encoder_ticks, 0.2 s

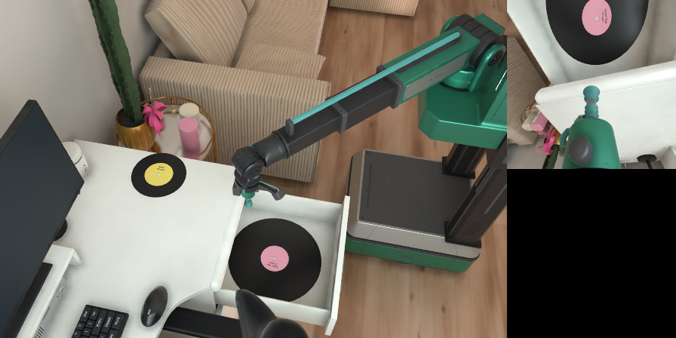R joints -44 86 165 153 0 -86 44, 621 556 801, 0 0 -100, 0 100 0, 40. Torso joints 545. Camera 453 1276 1949, 12 -59 -80, -98 -21 0
1545,3030,165,153,2050,1066,2548,40,545

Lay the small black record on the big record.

1582,3037,178,166,2049,1059,2512,40,545
